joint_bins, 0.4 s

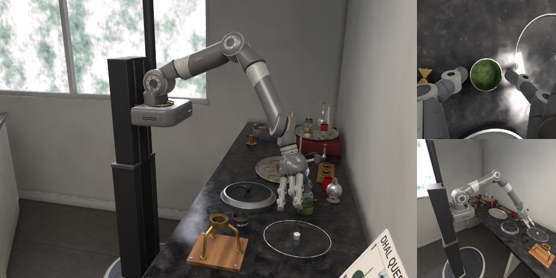R joints 0 62 -29 86 44 19 48, 739 -282 43, 36 -28 -89, -32 -93 17, 63, tips 0 -44 176, 30 122 159, 0 42 178, -30 125 157. Torso joints 918. Base. Camera 764 -1422 604, -30 91 -29, 95 31 -1

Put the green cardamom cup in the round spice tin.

128 128 128 128 128 128 128 93 128 132 128 128 127 129 128 124 128 128 128 128 128 128 128 128
